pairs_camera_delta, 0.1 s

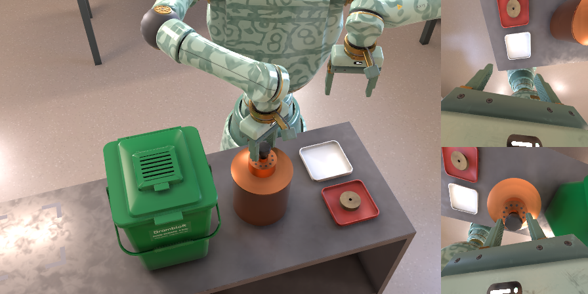R 98 4 1158, 3 63 77, -71 56 -43, 47. L 312 -139 1219, 1 64 77, -100 -5 6, 88. Base. Camera 1131, -2 -64 -77

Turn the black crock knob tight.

R: position x=-1 y=+1 z=+1 rotation rx=+0.2 ry=-6.3 rz=-7.9 | L: position x=+0 y=+0 z=+0 | base forward=+0 left=+0 turn_left=+0.0
